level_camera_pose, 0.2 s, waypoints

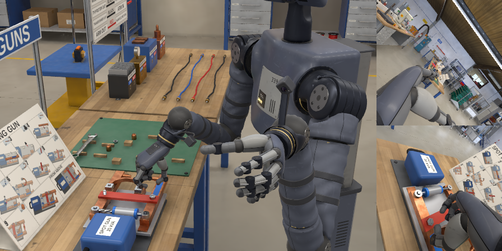R -114 778 1290, 0 100 0, -88 0 -47, 15, tips 17 26 106, 17 68 108, 6 44 74, -10 40 66, -21 39 60. L 53 371 690, -92 -4 -40, -40 11 91, 96, tips 15 12 123, 21 -106 124, 4 -106 125, -13 -107 122, -28 -104 102. Base. Camera 872, 0 41 91, 100 1 0
R472695572500600500412500453015t500500500i500500500m500500500r500500500l500500500 L513593423408496460460511591096t500500500i500500500m500500500r500500500l500500500 B500500500

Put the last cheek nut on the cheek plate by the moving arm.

R470695577500600500412500453012t500501500i500499499m501500500r499500500l500499500
